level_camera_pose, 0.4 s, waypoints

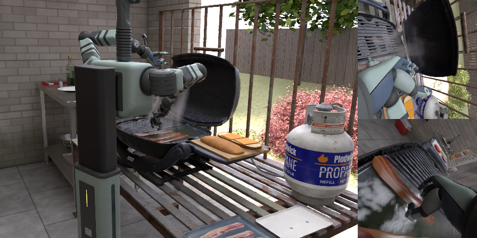R -120 515 1858, 0 100 0, -59 0 80, 27, tips 13 12 91, 13 66 92, 5 37 62, -9 33 55. L -61 114 1861, 100 -1 6, 3 -77 -64, 39, tips 12 -4 104, 13 -74 105, 6 -37 62, -8 -34 55. Base. Camera 772, 1 24 97, 100 -2 0
R470629714500600500441500580027t500500500i500500500m500500500r500500500 L485529715600499506503423436039t500500500i500500500m500500500r500500500 B500500500

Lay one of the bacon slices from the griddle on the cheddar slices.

R470634714500600500441500580029t500498499i500502499 L485528715600499506503423436039m500500499
